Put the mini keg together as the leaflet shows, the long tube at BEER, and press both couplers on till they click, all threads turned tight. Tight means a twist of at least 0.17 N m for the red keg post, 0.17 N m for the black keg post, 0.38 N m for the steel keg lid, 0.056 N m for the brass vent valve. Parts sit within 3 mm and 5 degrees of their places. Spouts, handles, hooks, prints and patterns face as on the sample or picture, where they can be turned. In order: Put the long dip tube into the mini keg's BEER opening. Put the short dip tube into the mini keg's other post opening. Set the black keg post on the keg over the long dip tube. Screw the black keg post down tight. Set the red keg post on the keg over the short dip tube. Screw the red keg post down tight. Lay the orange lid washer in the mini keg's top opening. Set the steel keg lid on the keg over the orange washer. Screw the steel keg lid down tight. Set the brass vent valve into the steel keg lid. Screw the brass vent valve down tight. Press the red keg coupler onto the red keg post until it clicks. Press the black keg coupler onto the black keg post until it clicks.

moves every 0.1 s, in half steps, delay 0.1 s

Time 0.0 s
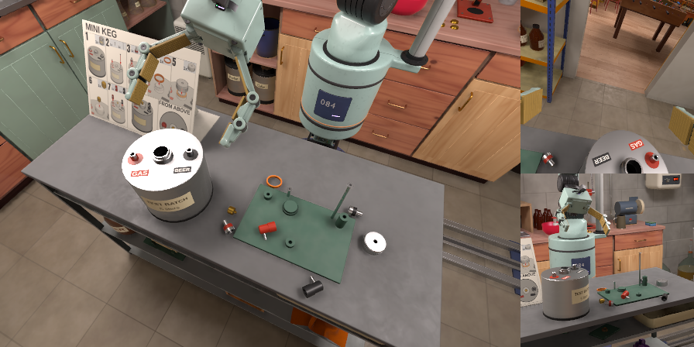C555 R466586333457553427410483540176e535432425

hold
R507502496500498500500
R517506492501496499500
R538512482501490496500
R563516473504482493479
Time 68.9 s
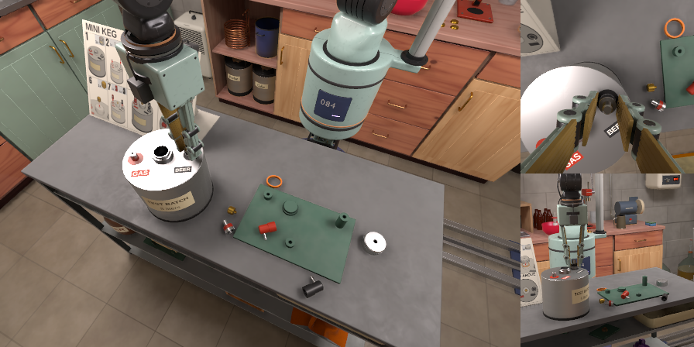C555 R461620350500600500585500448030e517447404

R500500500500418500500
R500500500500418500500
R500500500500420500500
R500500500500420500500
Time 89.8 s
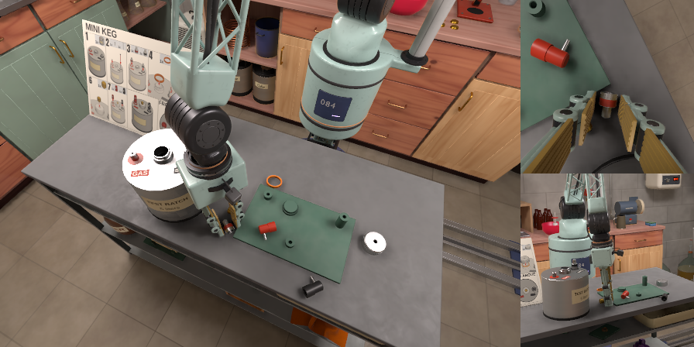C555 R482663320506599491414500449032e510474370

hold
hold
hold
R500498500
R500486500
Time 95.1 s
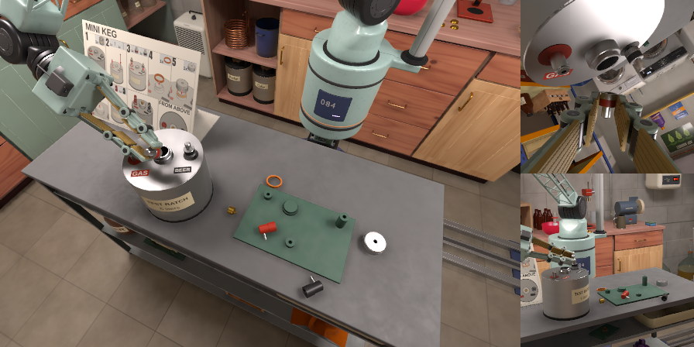C555 R441611341576536446564445554024e455496417

R473502515465494507500
R470502515465494507500
R470504515464494509500
R470506515464496509500
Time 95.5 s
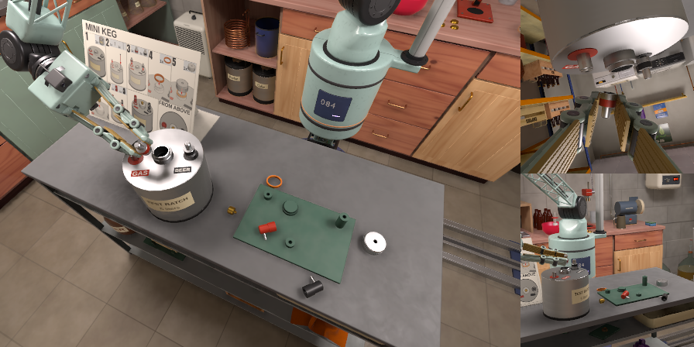C555 R433611345578524442563468571024e447507421

R469506516464498509500
R467508518466498508500
R470512515469498508500
R476516510476500507500
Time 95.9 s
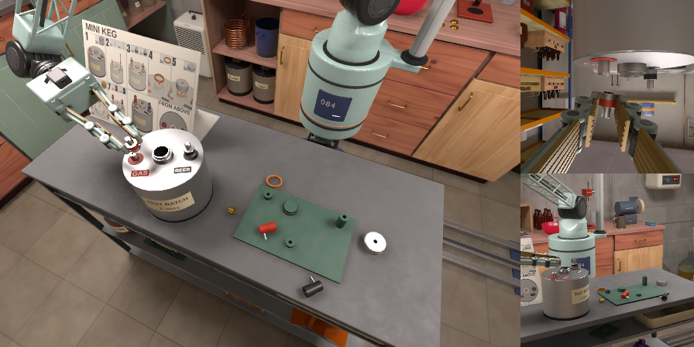C555 R426613348578515439563492578024e441516424

R481518510482500504500
R490518507
R496516501
R500508500
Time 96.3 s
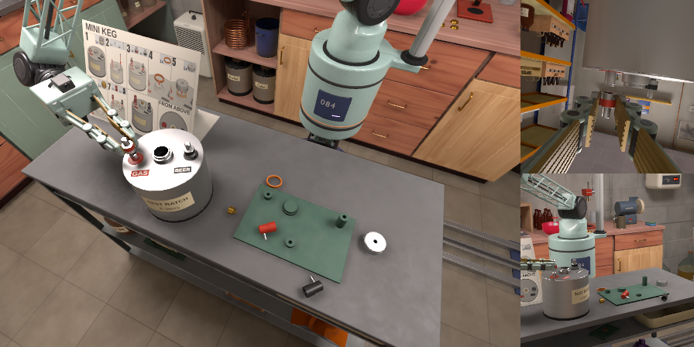C555 R424617350578511438563500578024e438523425

R500504500500500500500
hold
hold
hold
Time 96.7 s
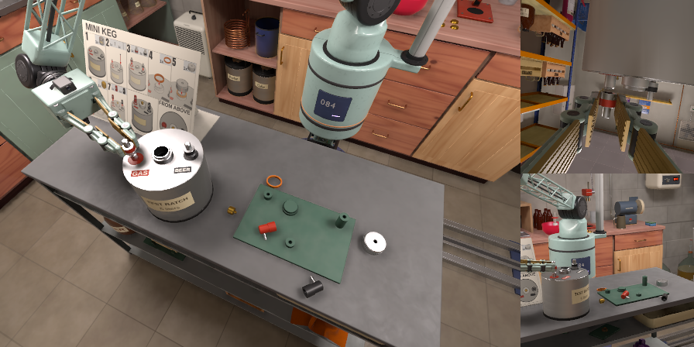C555 R424617350578511438563500578024e438523425

hold
R500504500
R500508500
R501510499
R501512499
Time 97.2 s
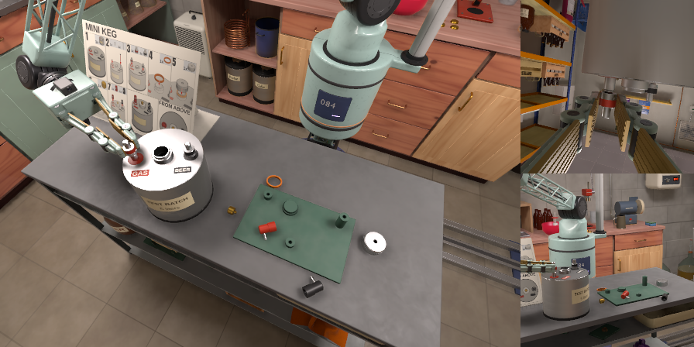C555 R424619350578511438563500578024e437524425

R500512500
R499512501
R500512500
R500512500
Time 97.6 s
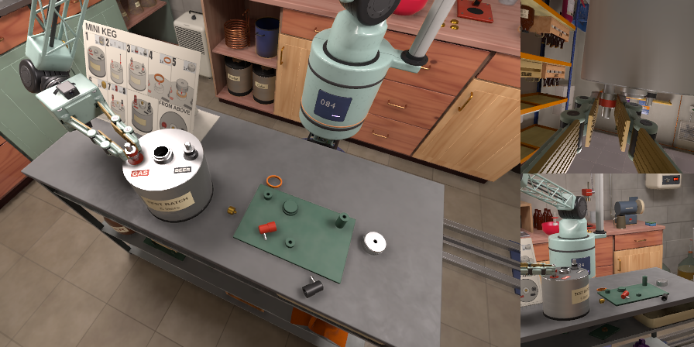C555 R424621350578511438563500578024e437526425

R500508500
hold
hold
R500500500500500500500
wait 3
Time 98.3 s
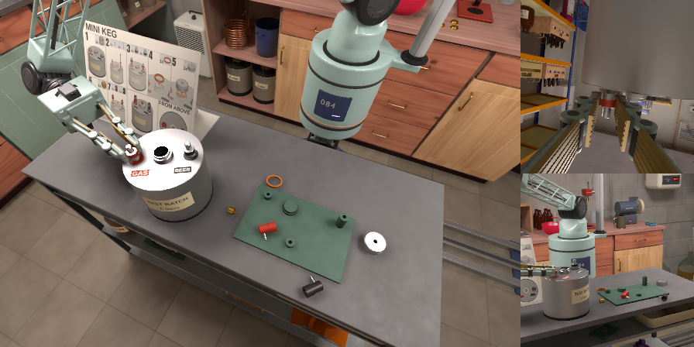C555 R424622350577511438563500578024e436527425

R500500500500500500512
hold
hold
hold
R500500500501500501500
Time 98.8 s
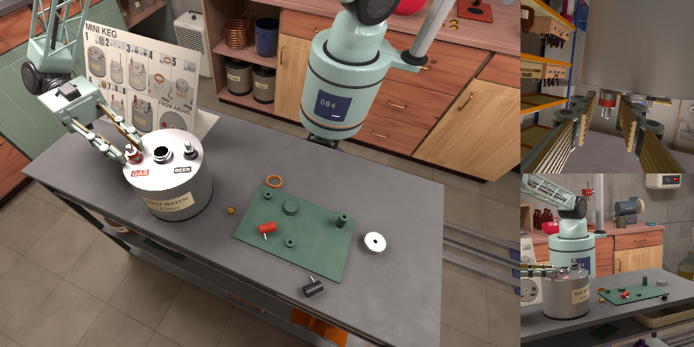C555 R424622350577511438563500578037e436527425

R500502500504500504500
R500500500507500510500
R500498500511500517500
R501494501518500524500
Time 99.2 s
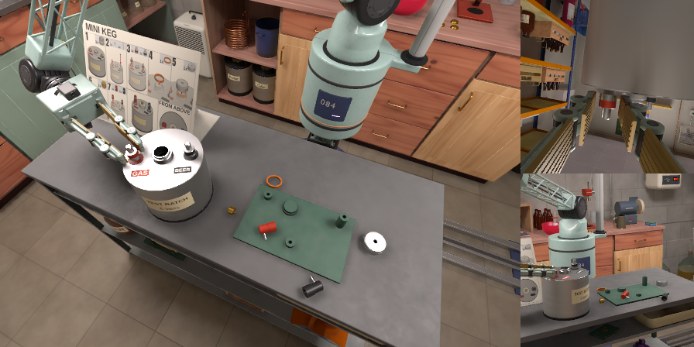C555 R424622350577516438563500578037e438522425

R501492499524500527500
R501492499525500529500
R501494499525500532500
R503492500525498532500
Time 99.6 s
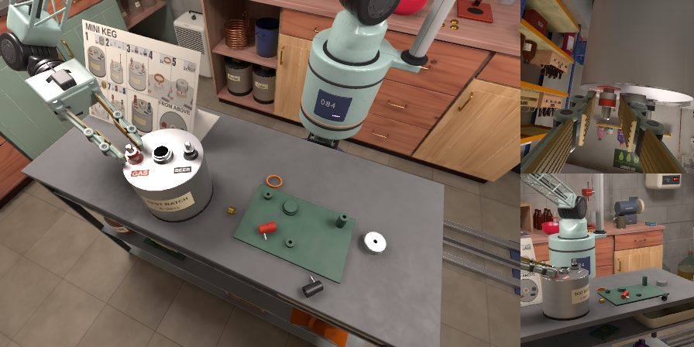C555 R424621349571540442563500577037e447504424

R503492497525498532500
R501496496526498530500
R504494499526500530500
R503494497525500532500
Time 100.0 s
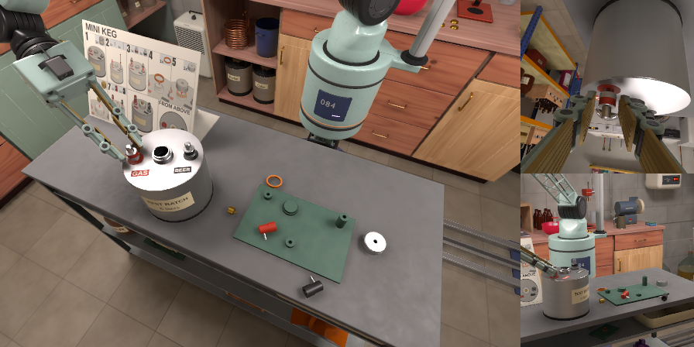C555 R425620349562560450563500578037e456491422

R504494499525498532500
R504496496526498530500
R504498496526500530500
R506498497525500532500
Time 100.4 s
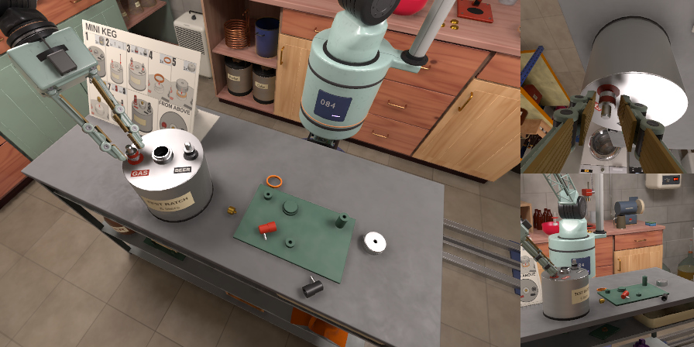C555 R425619348547580462563500578037e470477417

R504498496525500532500
R504500496526500530500
R507502496526498530500
R506500494525498529500
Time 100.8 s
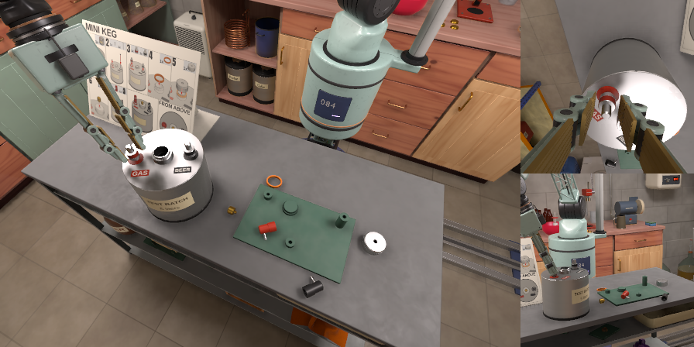C555 R426619348528593477563500577037e483466412

R507502496524500527500
R504502496521500524500
R506504497518500521500
R503502497514500517500
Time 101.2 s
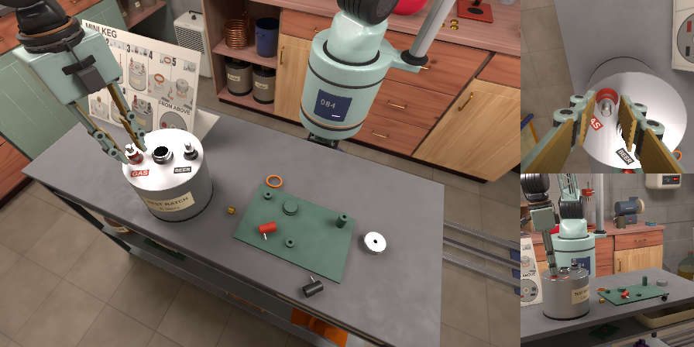C555 R427619347509599493563500578037e495460406

R503500497510500510500
R500500500506490506496
R500502500503458503500
R501502501500432500500
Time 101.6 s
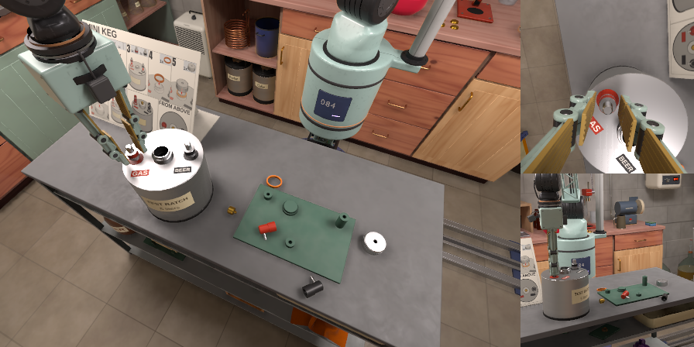C555 R428619347500600500557500582036e499459402

R500502500500422500500
R500502500500420500500
R501500499500420500500
R500500500500420500500
